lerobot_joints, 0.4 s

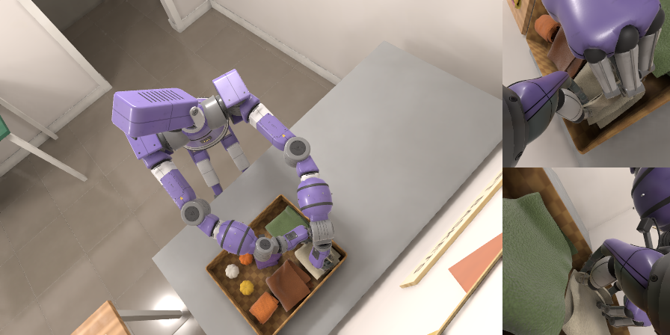R joints 97 -3 -78 38 129 -43 -106, 619 193 45, 35 45 -82, -28 89 37, 2, tips 17 41 123, 21 59 126, 4 57 126, -12 53 122. L joints 109 23 -85 42 86 -59 -66, 712 215 45, 25 45 -86, -28 88 38, 3, tips 15 -39 124, 20 -57 126, 4 -57 126, -12 -52 122. Torso joints 388. Base. Camera 856 85 1311, -46 3 -89, 43 88 -19
{"right_j1.pos": 96.8, "right_j2.pos": -2.8, "right_j3.pos": -77.9, "right_j4.pos": 37.8, "right_j5.pos": 129.0, "right_j6.pos": -43.1, "right_j7.pos": -106.0, "right_grip.pos": 2, "right_thumb_x.pos": 16.8, "right_thumb_y.pos": 40.7, "right_thumb_z.pos": 123.5, "right_index_x.pos": 21.5, "right_index_y.pos": 58.7, "right_index_z.pos": 126.2, "right_middle_x.pos": 3.9, "right_middle_y.pos": 57.1, "right_middle_z.pos": 125.6, "right_ring_x.pos": -12.5, "right_ring_y.pos": 53.5, "right_ring_z.pos": 121.6, "left_j1.pos": 108.5, "left_j2.pos": 22.8, "left_j3.pos": -84.6, "left_j4.pos": 41.5, "left_j5.pos": 85.6, "left_j6.pos": -59.0, "left_j7.pos": -65.7, "left_grip.pos": 3, "left_thumb_x.pos": 14.6, "left_thumb_y.pos": -39.2, "left_thumb_z.pos": 124.1, "left_index_x.pos": 20.4, "left_index_y.pos": -57.3, "left_index_z.pos": 125.8, "left_middle_x.pos": 4.1, "left_middle_y.pos": -57.4, "left_middle_z.pos": 125.6, "left_ring_x.pos": -12.5, "left_ring_y.pos": -52.3, "left_ring_z.pos": 121.6, "t1.pos": 387.8, "forward.pos": 0.0, "left.pos": 0.0, "turn_left.pos": 0.0}

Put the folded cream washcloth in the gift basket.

{"right_j1.pos": 97.0, "right_j2.pos": -2.4, "right_j3.pos": -78.1, "right_j4.pos": 38.8, "right_j5.pos": 128.8, "right_j6.pos": -42.9, "right_j7.pos": -105.1, "right_grip.pos": 16, "right_thumb_x.pos": 14.8, "right_thumb_y.pos": 29.5, "right_thumb_z.pos": 124.3, "right_index_x.pos": 21.0, "right_index_y.pos": 62.4, "right_index_z.pos": 125.1, "right_middle_x.pos": 3.9, "right_middle_y.pos": 62.5, "right_middle_z.pos": 125.1, "right_ring_x.pos": -12.5, "right_ring_y.pos": 62.5, "right_ring_z.pos": 121.6, "left_j1.pos": 108.8, "left_j2.pos": 23.7, "left_j3.pos": -84.5, "left_j4.pos": 42.7, "left_j5.pos": 85.6, "left_j6.pos": -59.4, "left_j7.pos": -65.8, "left_grip.pos": 18, "left_thumb_x.pos": 14.8, "left_thumb_y.pos": -28.9, "left_thumb_z.pos": 124.8, "left_index_x.pos": 20.7, "left_index_y.pos": -63.0, "left_index_z.pos": 125.5, "left_middle_x.pos": 4.2, "left_middle_y.pos": -63.3, "left_middle_z.pos": 125.2, "left_ring_x.pos": -12.5, "left_ring_y.pos": -62.9, "left_ring_z.pos": 121.2, "t1.pos": 387.8, "forward.pos": 0.0, "left.pos": 0.1, "turn_left.pos": 0.0}
